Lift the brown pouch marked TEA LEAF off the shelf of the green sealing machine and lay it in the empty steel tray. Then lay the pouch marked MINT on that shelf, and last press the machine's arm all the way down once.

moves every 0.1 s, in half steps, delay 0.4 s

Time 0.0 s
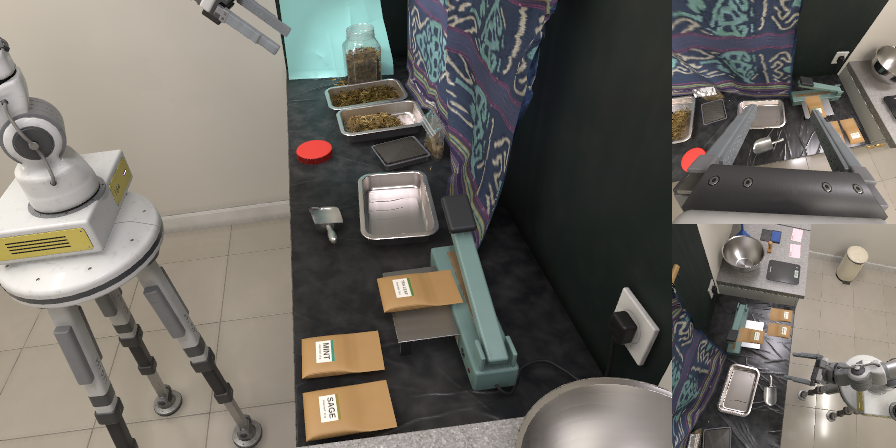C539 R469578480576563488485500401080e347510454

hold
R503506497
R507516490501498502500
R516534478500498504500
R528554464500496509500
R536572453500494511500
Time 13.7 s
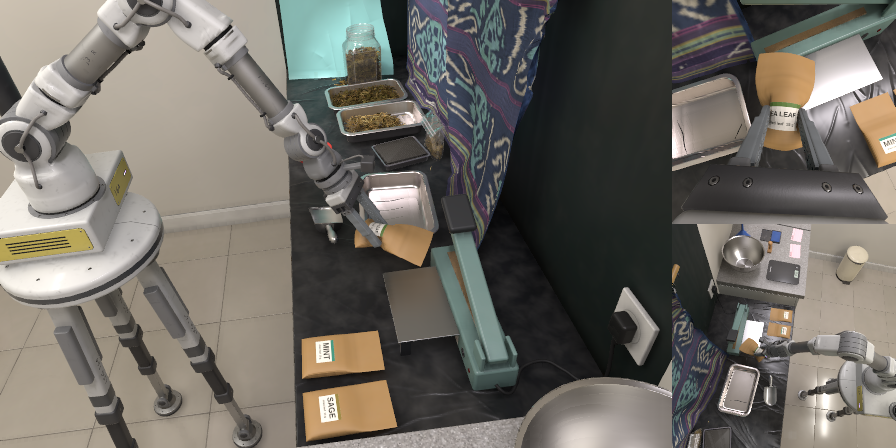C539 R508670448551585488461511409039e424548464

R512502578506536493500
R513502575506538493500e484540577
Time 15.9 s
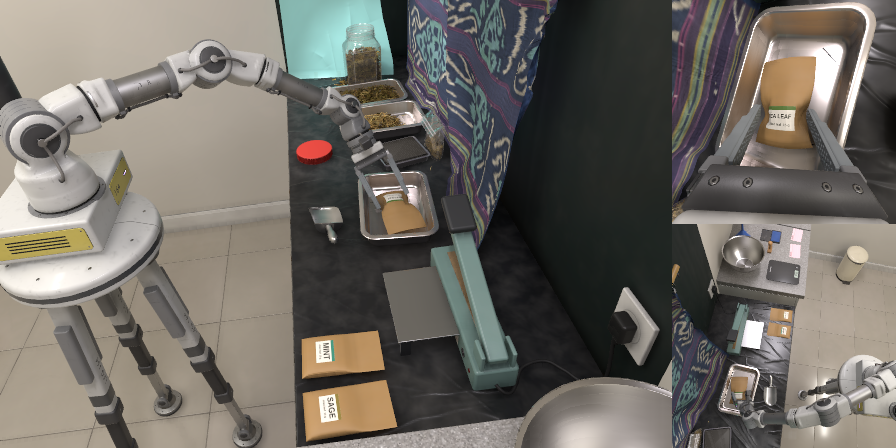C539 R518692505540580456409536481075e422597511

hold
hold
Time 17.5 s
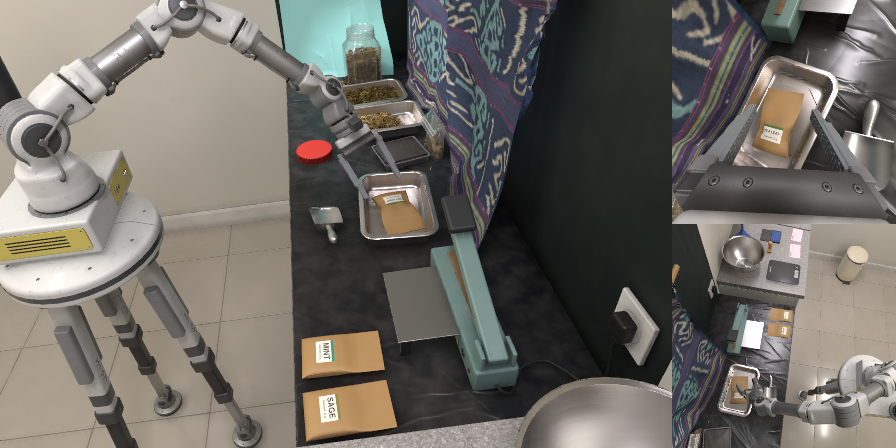C539 R511673491545581463413531461080e416569510

R462510394493462510500
R463510396493462510500
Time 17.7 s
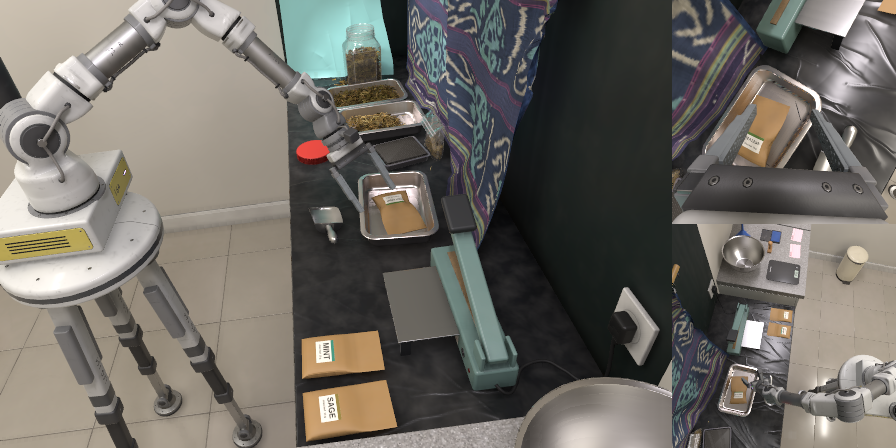C539 R506674477548582468420526446080e417560504

R462510394493462510500e523482429
R463508396492462508500e523486424
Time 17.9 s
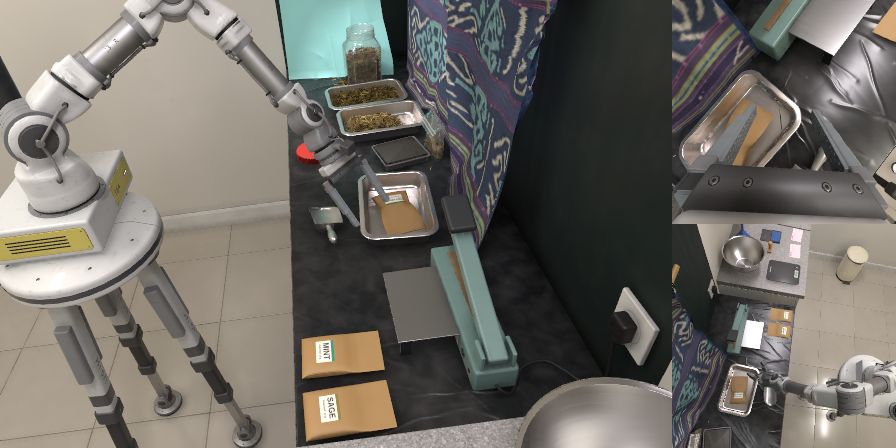C539 R503675470549582472425523438080e417558501

R462510394492462508500e523490418
R463508396493464510500e522494416
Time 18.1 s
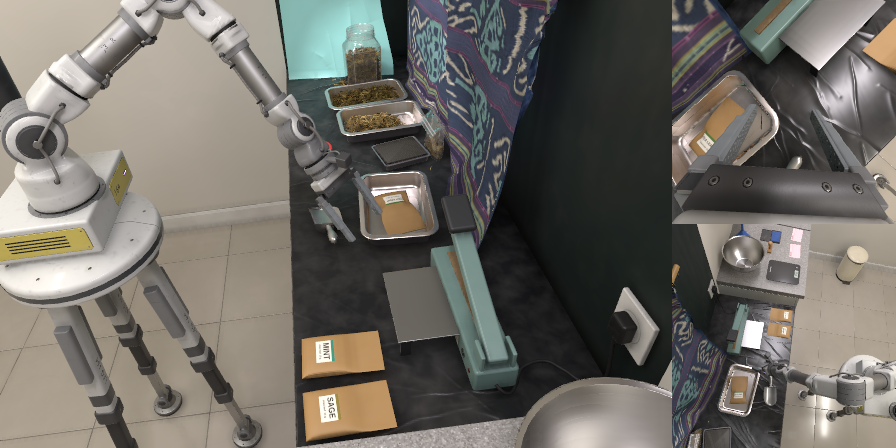C539 R499676459550583477434519428080e419555495

R460510395493462510500e521498414
R461510397495462509500e519502415
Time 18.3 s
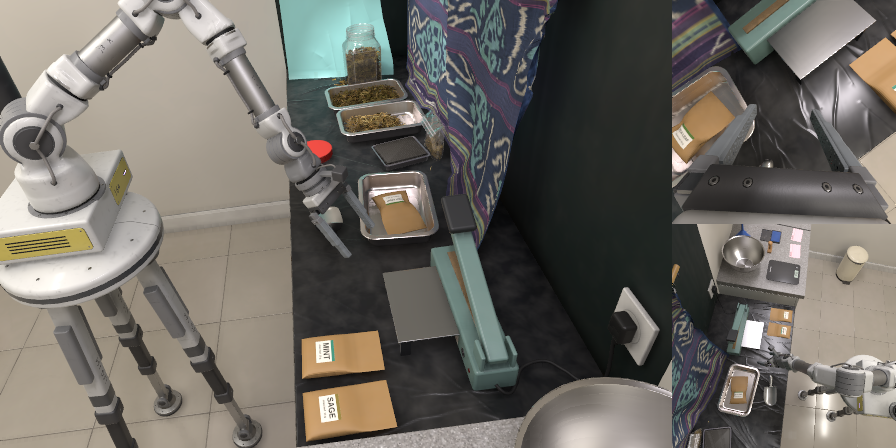C539 R495677446550585482446515417080e422553484

R460510395493462510500
R462508394493462510500
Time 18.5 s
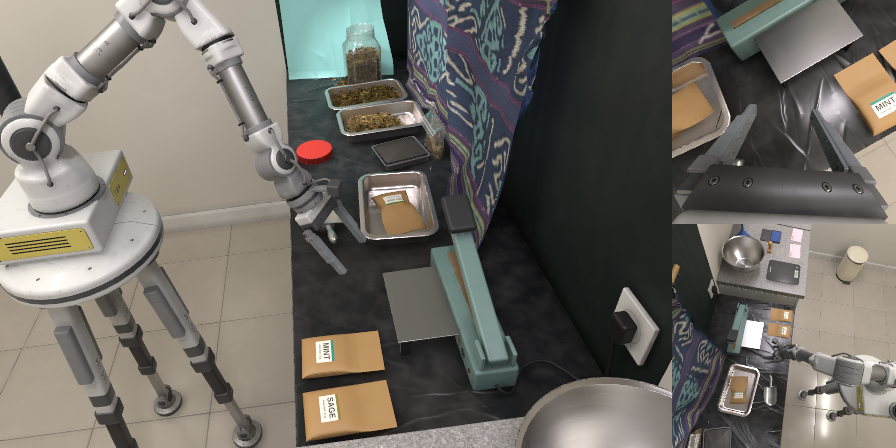C539 R492678438550585486455512412080e424552481

R462508399493462510500
R463510401494466507500
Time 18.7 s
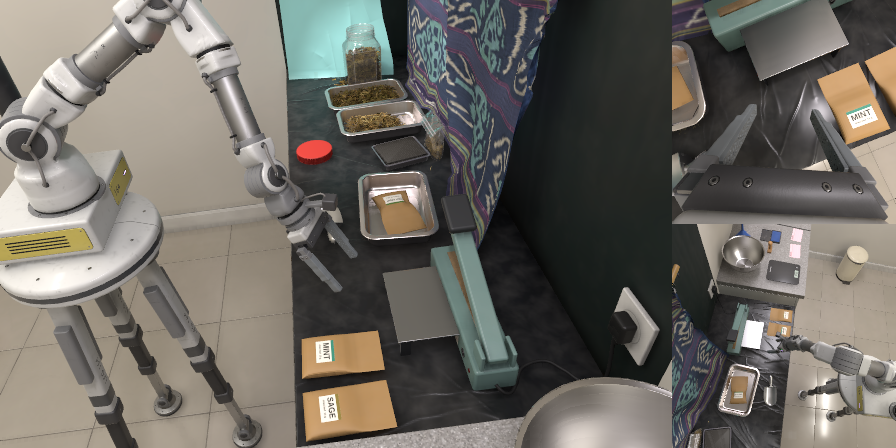C539 R487679425549587492469508405080e427552468

R467508410494468507500
R475506433496476506500
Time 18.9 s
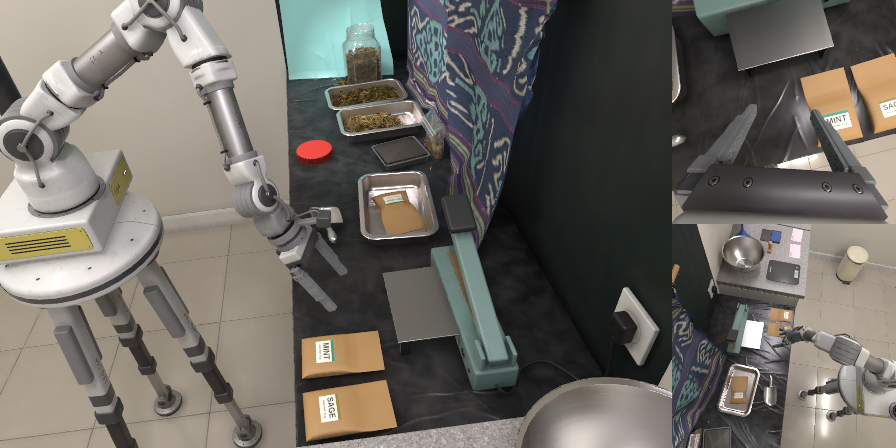C539 R483680414547588496482505402080e428553459

R483504457497484503500
R494502481
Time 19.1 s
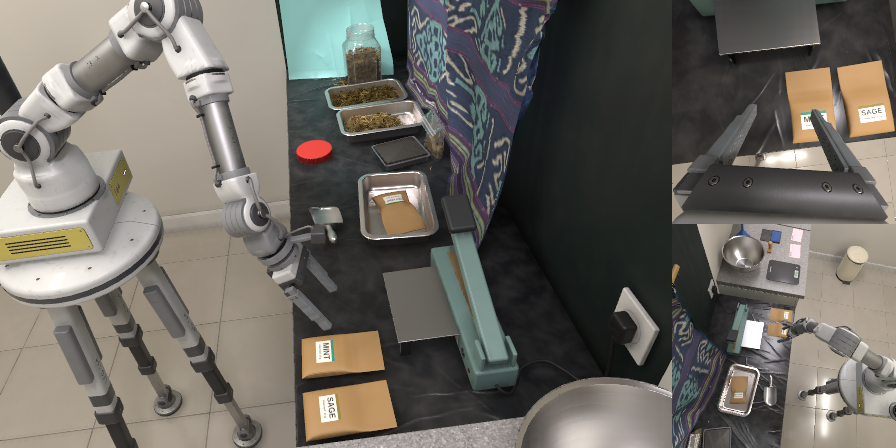C539 R480680407545589499492503400080e429554455

hold
R500500500
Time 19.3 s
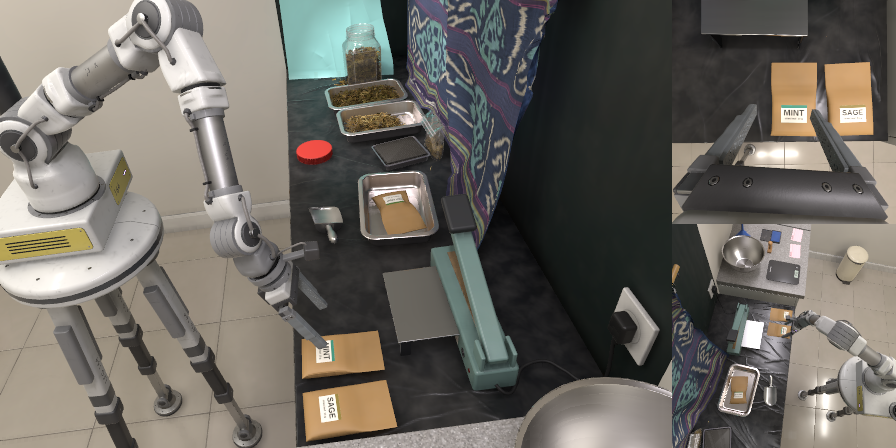C539 R477681398543590502503501400080e430557448

hold
hold
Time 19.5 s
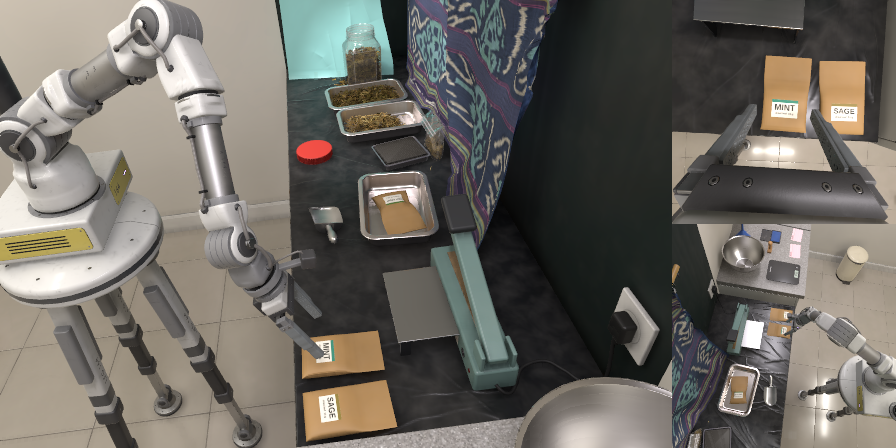C539 R475682394542591503507500400080e430558444

R504510500
R509522500
R513542501
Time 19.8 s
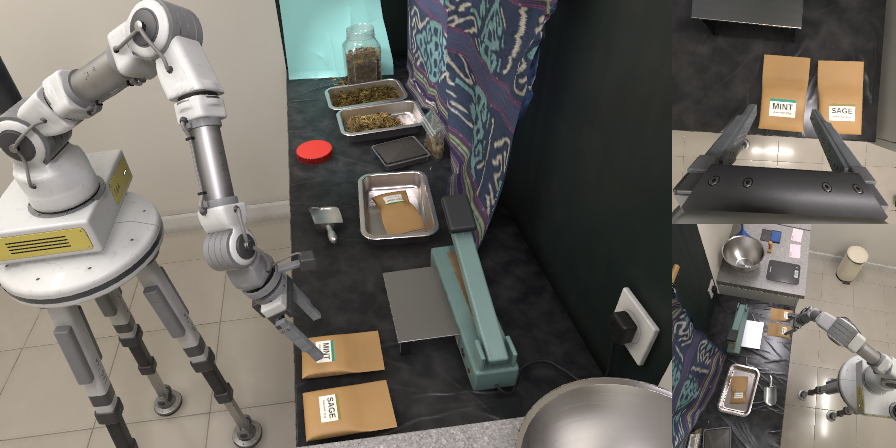C539 R475682394542591503507500400080e430558444

R514552502
R512556501
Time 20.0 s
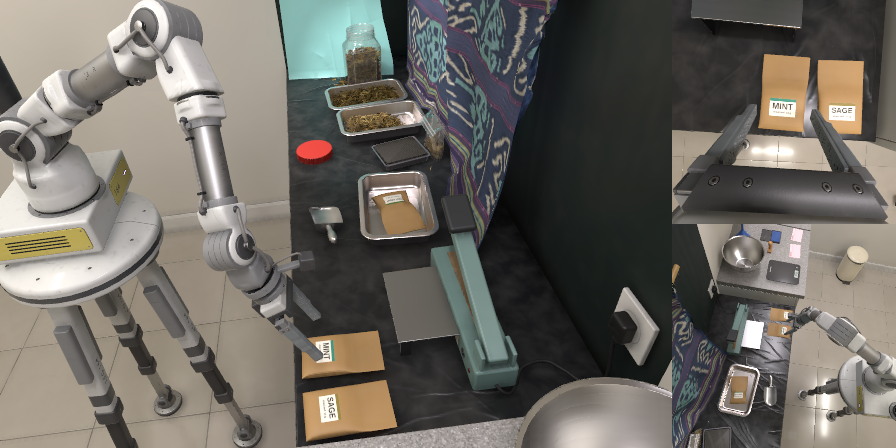C539 R475682394542591503507500400080e430558444

R504546500
R500536500500502500500
